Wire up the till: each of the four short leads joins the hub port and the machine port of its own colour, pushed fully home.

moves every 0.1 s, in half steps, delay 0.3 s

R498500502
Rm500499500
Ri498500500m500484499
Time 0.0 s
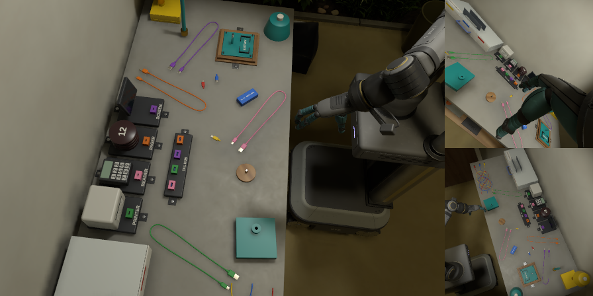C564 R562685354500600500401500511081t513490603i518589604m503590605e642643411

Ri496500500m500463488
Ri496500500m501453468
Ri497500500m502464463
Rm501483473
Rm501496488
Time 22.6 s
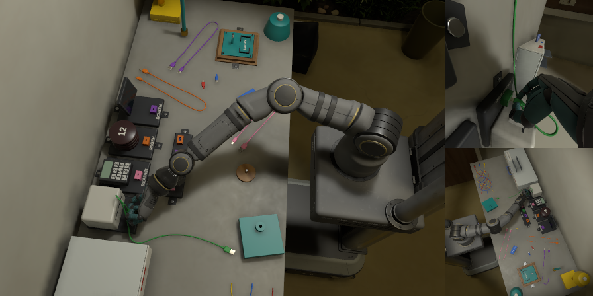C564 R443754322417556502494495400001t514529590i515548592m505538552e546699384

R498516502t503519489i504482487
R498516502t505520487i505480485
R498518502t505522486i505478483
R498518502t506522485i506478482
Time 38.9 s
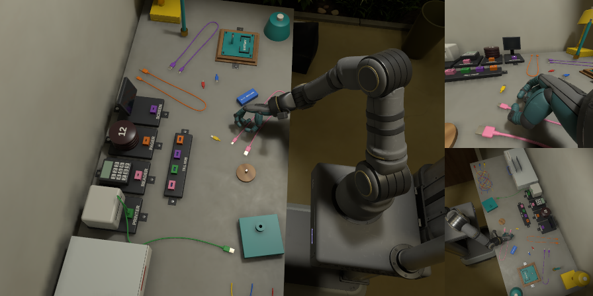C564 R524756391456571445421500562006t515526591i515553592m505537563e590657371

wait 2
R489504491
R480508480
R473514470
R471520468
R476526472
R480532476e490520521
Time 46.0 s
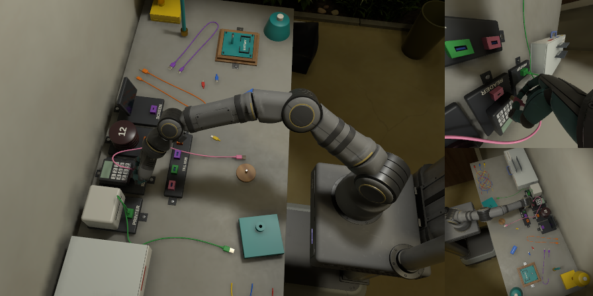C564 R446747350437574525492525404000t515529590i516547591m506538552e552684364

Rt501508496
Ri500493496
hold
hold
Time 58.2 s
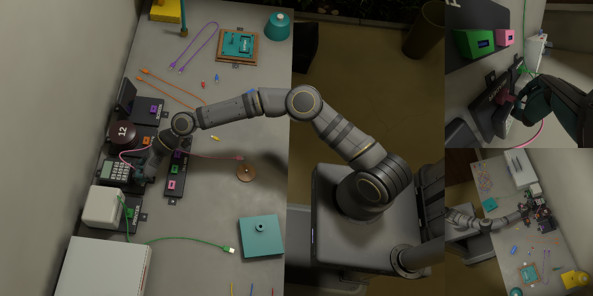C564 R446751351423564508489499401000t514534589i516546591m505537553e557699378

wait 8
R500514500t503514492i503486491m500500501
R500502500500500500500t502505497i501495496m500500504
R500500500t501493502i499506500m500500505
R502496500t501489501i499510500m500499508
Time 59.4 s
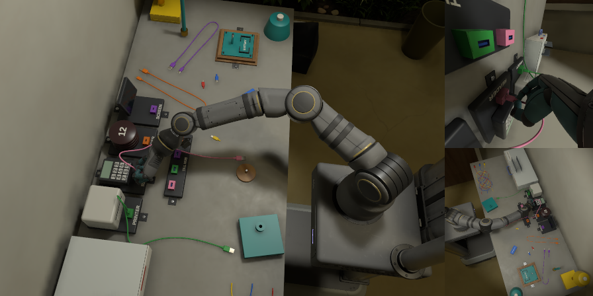C564 R445752351423564508489499401000t514534589i516546591m505537553e557699377

R514482497t500488501i498511501
R532464493500500498500t500490501i499507501m500500504
R556438479499498488500t500497501i500502501
R577424463498498472500t500501500
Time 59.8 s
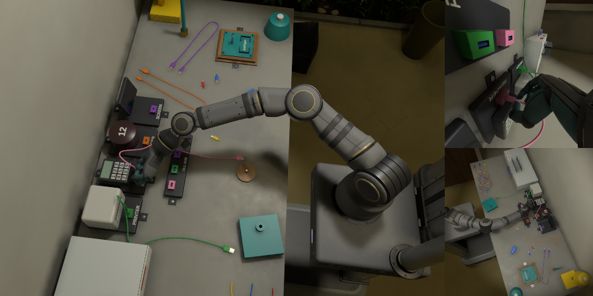C564 R446751351424564508489499401005t515527590i515552591m505536559e558698378

R594422446496496452500t500502500i500499500
R599434439495496438500
R576454451496498448500
hold
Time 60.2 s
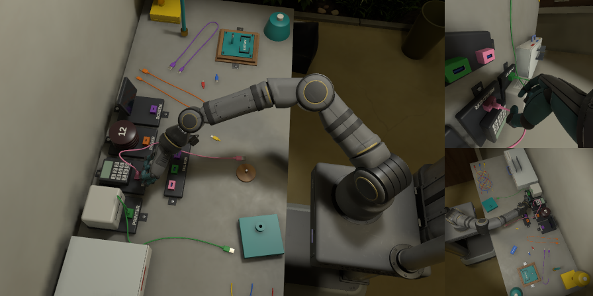C564 R454742347428569507489499401012t514522591i515556592m505537562e562689380

hold
hold
R502498498
hold
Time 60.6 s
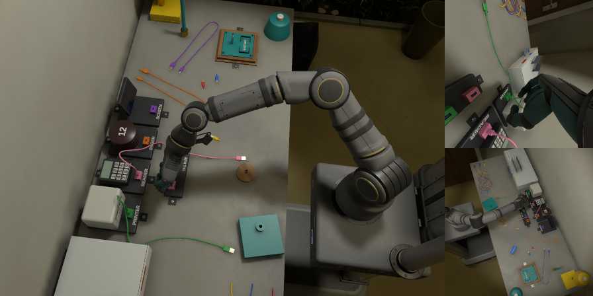C564 R466736340447585505490500400011t514523591i514556592m505537562e565675374

B500499500
B500493500
B500481500
B500467500
B500455500
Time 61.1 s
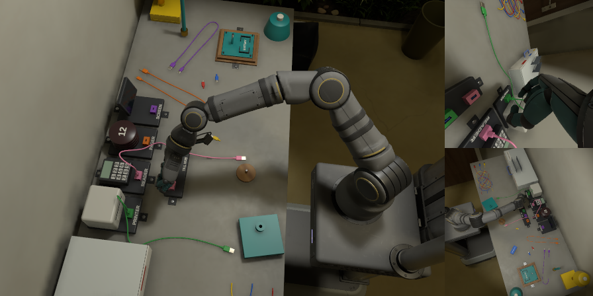C564 R466736340449586505490500400011t514523591i514556592m505537562e565674373

B501446500
B501439501
R500500502 B500435501
B500435500
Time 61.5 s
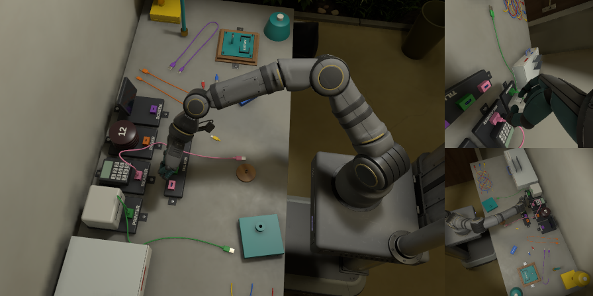C564 R468736352449586505490500400011t514523591i514556592m505537562e567674385

B500439500
B501445500
B500454501
B500466500
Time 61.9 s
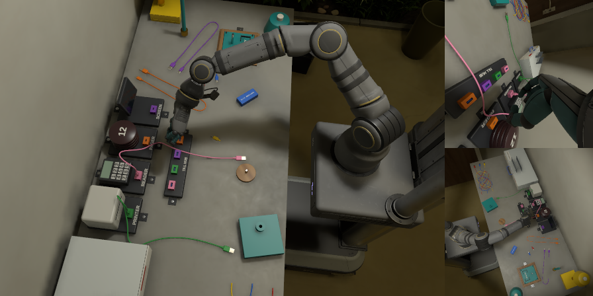C564 R470736375449586505490500400011t514523591i514556592m505537562e570674411

B500480500
hold
hold
hold
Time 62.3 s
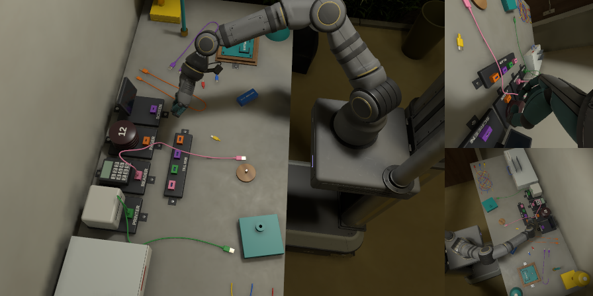C564 R473736398449586504491499400011t514523591i514556592m505537562e572674431

hold
hold
hold
R519492484499498486500
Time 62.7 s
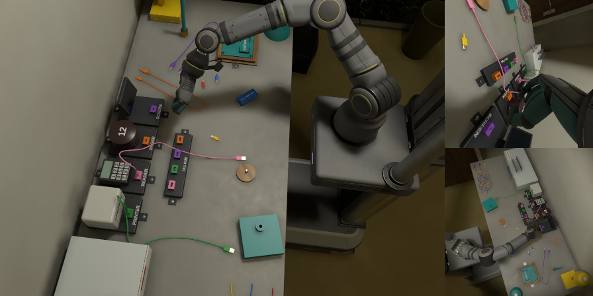C564 R473736399449586505491500400011t514523591i514556592m505537562e572674433

R538488469498498470500
R556484449496496452500
R567486438497496442500
R570492430497494434500
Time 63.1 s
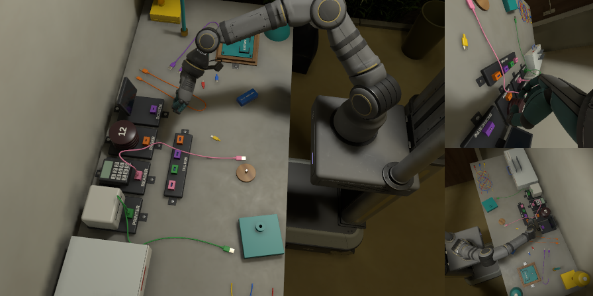C564 R473736399449586504491500400011t514523591i514556592m505537562e572674433

R574502426496494430500
R572512426496494426500
R570522428498494426500
R567532432498494424500
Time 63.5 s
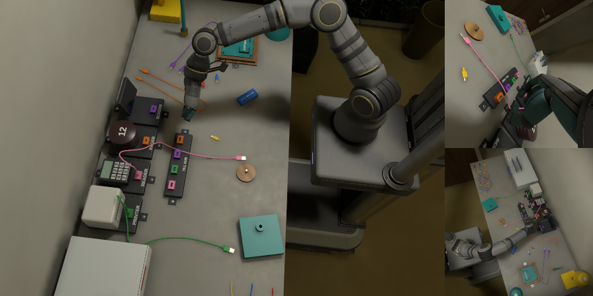C564 R483734390474597502493500400011t514523591i514556592m505537562e570670427

R565542436498494426500
R568552446498494426500
R568562454498494426500
R565566464498494430500
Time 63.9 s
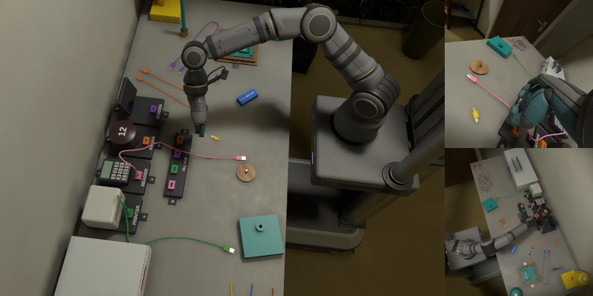C564 R496737379513599500496500400011t514523591i514556592m505537562e562673420

R558570473501494436500
R543570482500496448500
R529564488501496462500
R516546495500498478500
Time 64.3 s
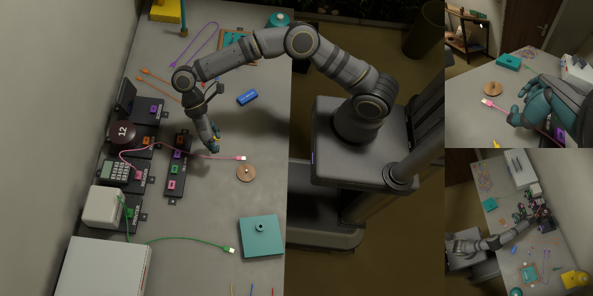C564 R506744372546589499499500400011t514523591i514556592m505537562e554684415

R508526497
hold
hold
hold
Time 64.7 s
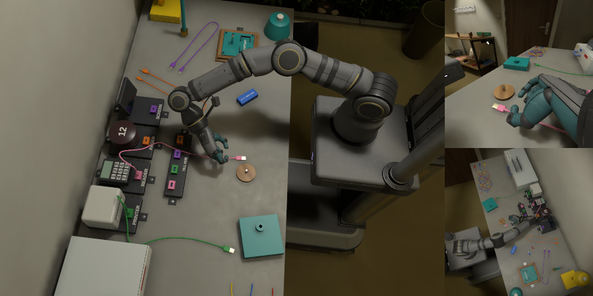C564 R513755369570572501502500400011t514523591i514556592m505537562e549695411

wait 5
R512504503
R524510504500500498500
R536516503
R540520503
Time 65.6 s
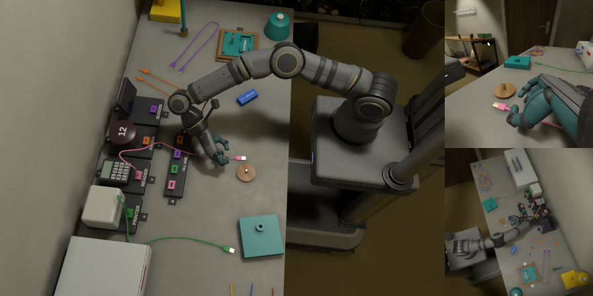C564 R514756369570571501502500400011t514523591i514556592m505537562e549696411

R538526501
R532530501
R522530502
R512526501
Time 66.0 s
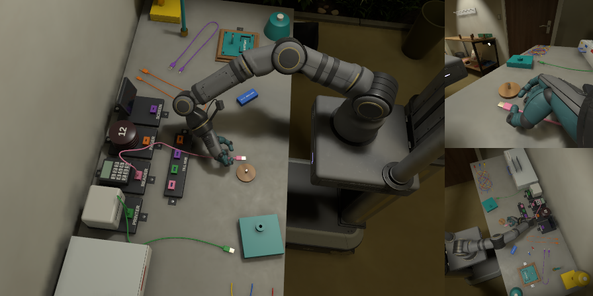C564 R518758369571570501502500400011t514523591i514556592m505537562e550694413

R506522501
R502516500
hold
R500506502m500500501
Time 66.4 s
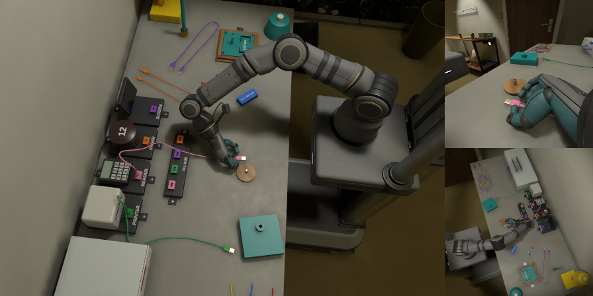C564 R522763369571570501501500400011t514523591i514556592m505537562e551693415

hold
hold
R500504502
Rm500500501
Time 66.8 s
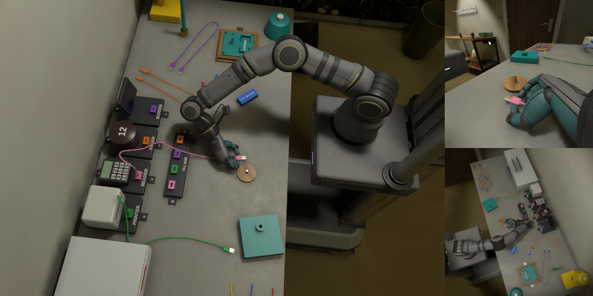C564 R522764369571570501502500400011t515523590i515556591m505537562e551694415

hold
Rt499500500
hold
hold
hold
Rt498500501i499501501
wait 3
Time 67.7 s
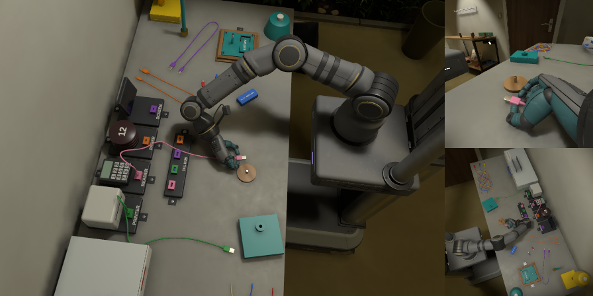C564 R522765369571570501502500400011t515523590i515556591m505536562e551694415

Rt498500500
Rt499502500i500498501
Rt500505500i501495500
hold
Ri501495500
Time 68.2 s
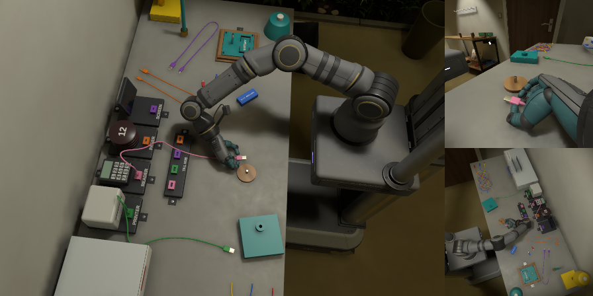C564 R522764369571570501502500400011t515523591i514556591m505536563e551694415

Rt499498500i500497500
Rt499504497i500494497m500500499
Rt500512494i502488493m500500497
Rt501518490i503483489
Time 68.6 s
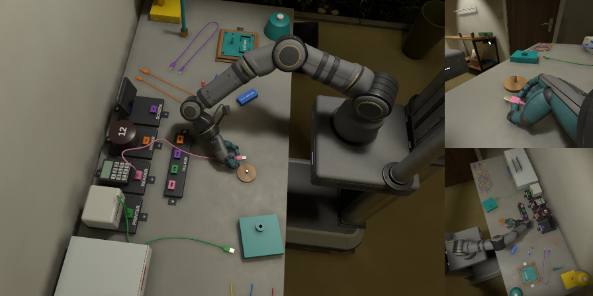C564 R522765369571570501502500400006t516526591i515552592m505536563e551694415

Rm500500497
Rt501518491m500500497
Rt501518490
Ri502482489m500500497
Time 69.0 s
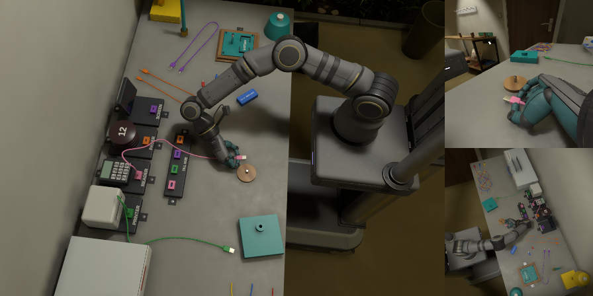C564 R522765369571570501502500400005t516527590i516550591m505537561e551695415

hold
hold
R502482500m500500498
R498458498500500504500
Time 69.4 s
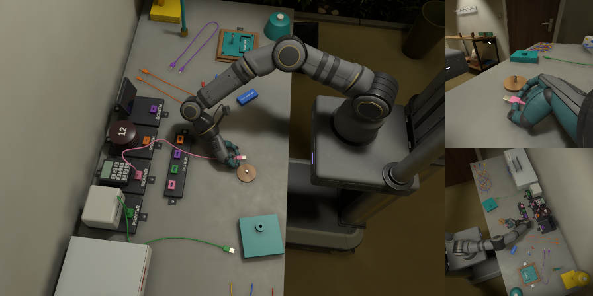C564 R522765369571570501502500400004t516527590i516551591m505537558e551695415

R487422491499500518500t501517491i502484490m500500498
R475394484499500536500t501512494i501488493m500500498
R459380471500500554500t501508496i501491495
R451380462501498566500m500501499
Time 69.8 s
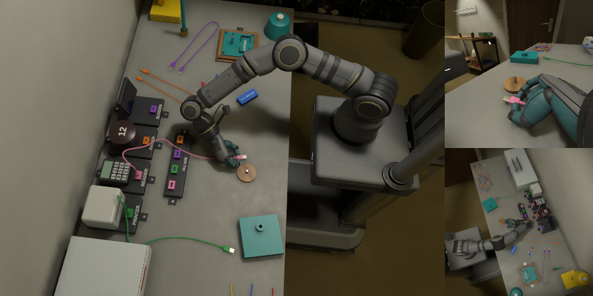C564 R522763369571571501502500400004t515527590i516550592m505537555e551693415

R446390450504496572500m500501499
R443404445504496574500t500508496
R441420441506496574500
R439436439506496574500t500509496
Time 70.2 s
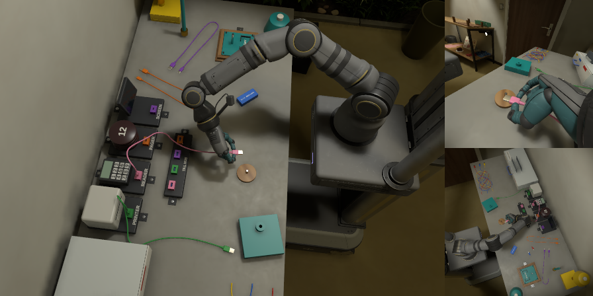C564 R516747365552585501502501400004t515527590i516550592m505537553e557679416

R435454441510496573500t501511494i501489493
R431472442510496573500t501513493i501487492
R423490446512498573500t502515492i502485491
R417508449512498573500t502517491i502484489
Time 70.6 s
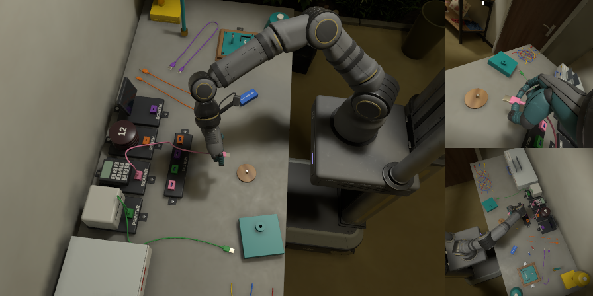C564 R506734357515599505503505400005t515527590i516550592m505538552e564666411

R408526457512500575500t502518490i501483488
R401542466512500573500
R402554476512502569500
R410564483509502563500
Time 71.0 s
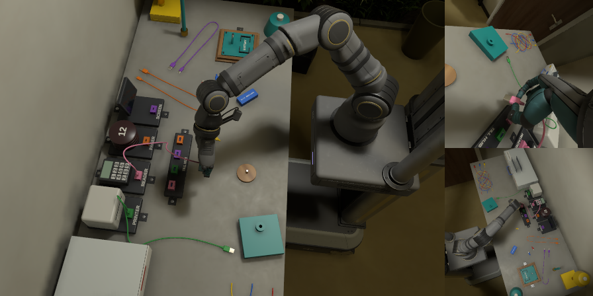C564 R495731349482598511502511401005t515527590i516550592m505538552e566662406

R429568490506502550500
R450566496505502536500
R472548500
hold
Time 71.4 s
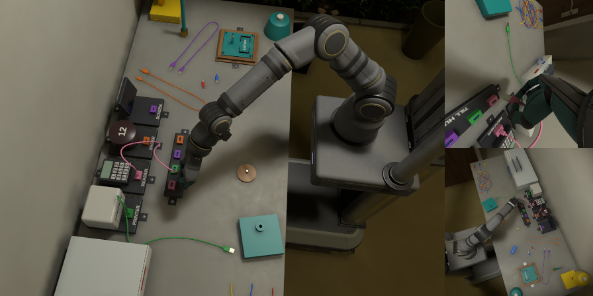C564 R477738343444581518495518402005t515527590i516550592m505538552e563663400

R496512502500500504500t501515492i502486491
Rt501510495i501490494
R500502502500500502500t501508496i501491495
hold
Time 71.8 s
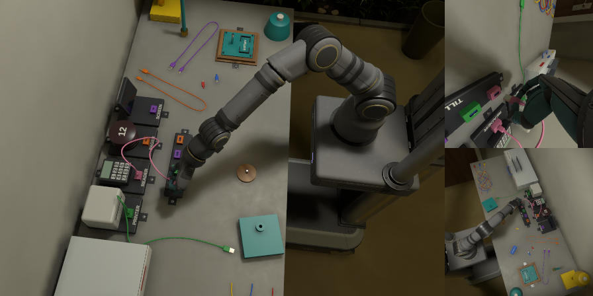C564 R471746343432571520491519402005t515527590i516550592m505538552e560666395

hold
hold
hold
R498506502502498496500
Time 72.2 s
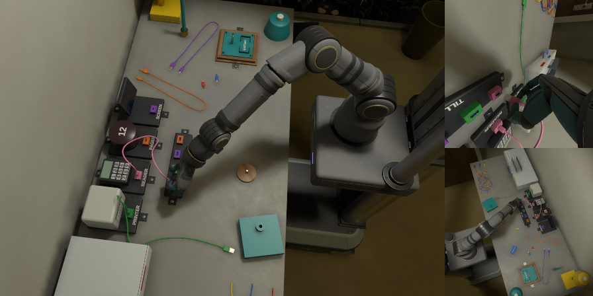C564 R470747343432570520491519402005t516526590i515550592m505538552e560667395

R496512504501496494500
R494520504503496492500
R494520504503496492500
R498516502501496494500
hold
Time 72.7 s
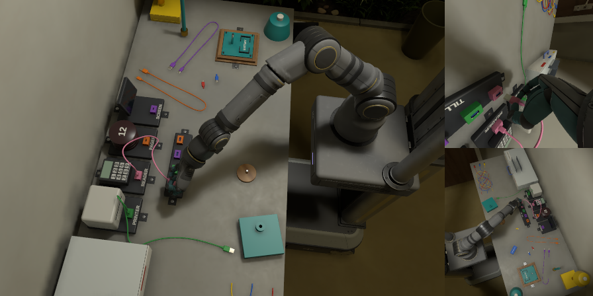C564 R470747343432571520492519402005t516526590i515550592m505538552e559667395

hold
hold
hold
hold
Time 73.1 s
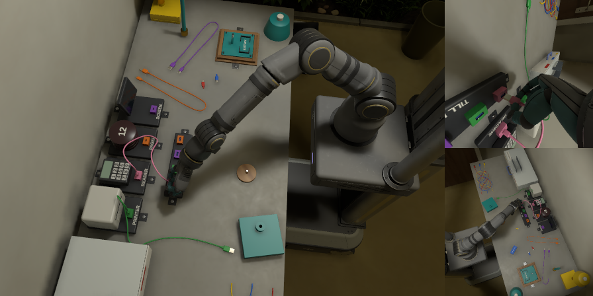C564 R470750343435573519495521402005t516526590i515550592m505538552e557670396

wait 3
R500500500502498502500
R500502500502494502500
R500504500
R498504500
hold
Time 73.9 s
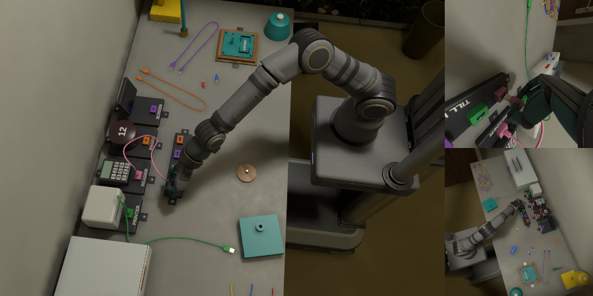C564 R470750343434573519495521402005t516526590i515550592m505538552e557670396

R498502500
R498502500500500502500
R498502500500500506500t499509496
R502500500501498512500
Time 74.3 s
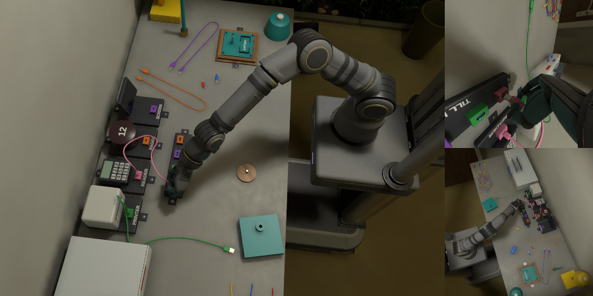C564 R470751343434573518497522402005t516526590i515550592m505538552e557671397

R506500498500498520500
R506500500498498520500
R506500500496500518500
R504502504485500517500
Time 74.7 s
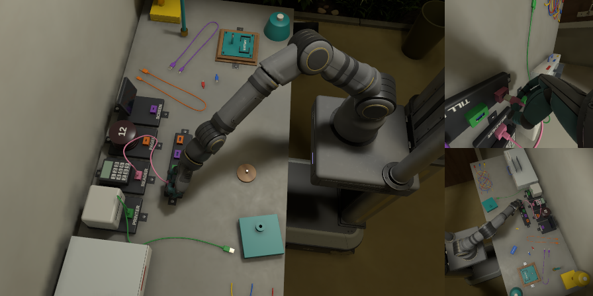C564 R469751342432571518497522402005t515526590i515550592m505538552e557671396

R505502508473500516500
R505504512463500519500
R505502514460500521500
R505500510469500517500t502510495i502489494
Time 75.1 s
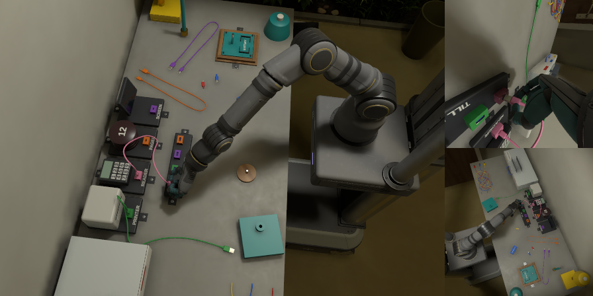C564 R470751342424563515495518402005t514526590i515550592m505538552e558669395

Rt502512494i503488492
Rt502514493i503486491
Rt502516492i503485490
Rt502512494i503488493
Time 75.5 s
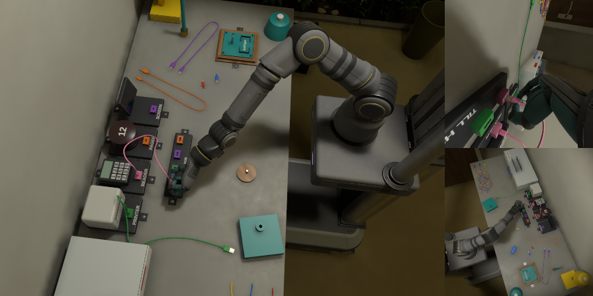C564 R471752343418557504494499400005t514526590i515550592m505538552e557673405

Rt501508496i502491495
Ri501491495
hold
Rt501510496i501490494
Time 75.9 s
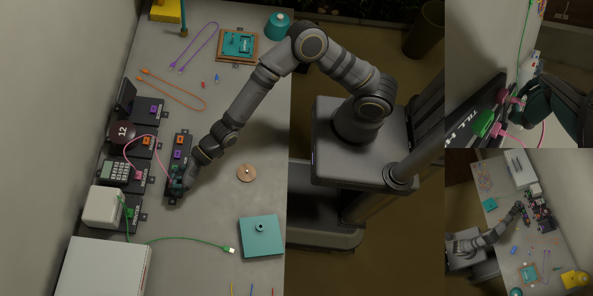C564 R471751343418557503495497400005t514526590i516550592m505538552e556674407

Rt501509496i502491495
hold
hold
R500504502496504500500t502512495i502489493
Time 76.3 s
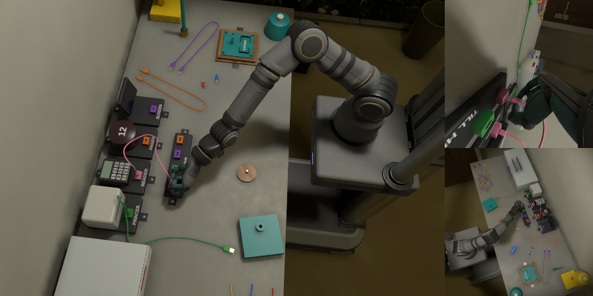C564 R471752343418557503495497400005t514526590i515550592m505538552e556674407

R500508504494506499500t502514493i502486491
R500512504t503517491i503484489
R498516504t503519490i503482488
R498516502t503521488i503480486
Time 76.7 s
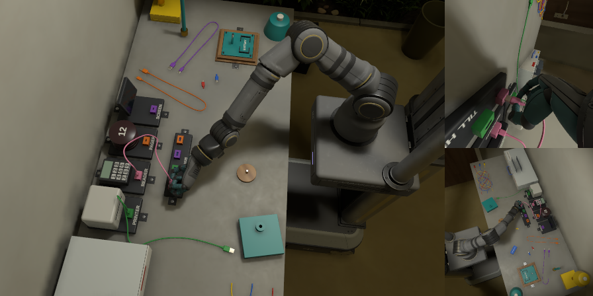C564 R471752343418557503494496400005t514526590i516550592m505538552e556674407

R498516502t504523486i505479484
R498518502
R498520504
R496524504
